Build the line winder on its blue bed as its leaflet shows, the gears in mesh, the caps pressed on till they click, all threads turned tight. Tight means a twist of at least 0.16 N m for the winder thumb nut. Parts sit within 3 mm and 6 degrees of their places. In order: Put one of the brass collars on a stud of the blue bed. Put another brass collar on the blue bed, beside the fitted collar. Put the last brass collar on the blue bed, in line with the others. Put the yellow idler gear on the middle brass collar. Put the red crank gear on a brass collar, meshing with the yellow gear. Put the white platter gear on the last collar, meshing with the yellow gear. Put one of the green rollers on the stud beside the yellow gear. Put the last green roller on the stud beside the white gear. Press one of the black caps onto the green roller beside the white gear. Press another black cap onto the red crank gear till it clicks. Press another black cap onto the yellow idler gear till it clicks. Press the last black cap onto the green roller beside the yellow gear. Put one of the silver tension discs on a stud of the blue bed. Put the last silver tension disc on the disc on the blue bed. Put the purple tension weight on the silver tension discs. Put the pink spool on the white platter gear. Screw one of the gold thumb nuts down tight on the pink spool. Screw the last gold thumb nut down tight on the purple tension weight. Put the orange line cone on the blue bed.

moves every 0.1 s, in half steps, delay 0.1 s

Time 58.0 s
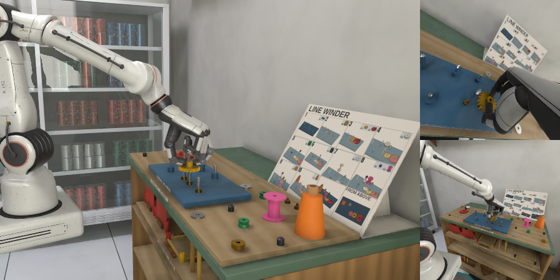C512 R486579518500600500600500509005t525548654i525585656m509564589r485560580l469559572e357479515

R498516499
R498520499
R498524499
R500526500
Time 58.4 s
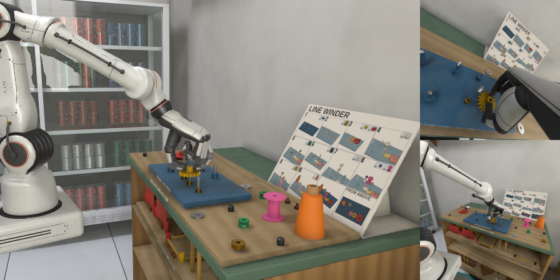C512 R486584518500600500600500509005t525548654i525585656m509564589r485560580l469559572e359479515

R500524500
R498518499
R498508499
hold
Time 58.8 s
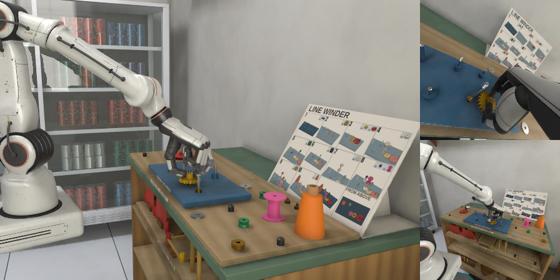C512 R486588518500600500600500509005t525548654i525585656m509564589r485560580l469559572e361478515

hold
Rt500503499i501497499
R500498500t500499500i500499500
R500496500i500501500
R500494500t500499500i500502500
R498486499t500498500
R498478499t500497500i499502500
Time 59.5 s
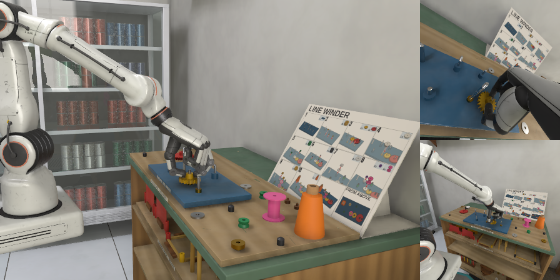C512 R486587518500600500600500509008t525547654i525587656m509564589r485560580l469559572e360478515

R499466502t500494500i499506500m500499506r500500504l501498504
R499458502m500499508r500498505l500498504
R499458502500498500500m500500508r501496506l501498508
R501468503m499500508r500498508l501498506
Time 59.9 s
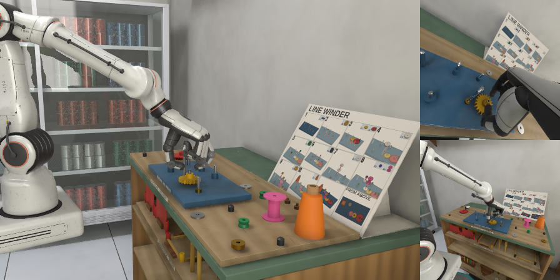C512 R486579518500600500600500509016t525541654i524593656m509563596r486558584l469557576e356479516

R499482502m499499507l500500504
Rm500499506r500501505l500500502
R500500500m500500503r500500503l501500502
Rl501500502
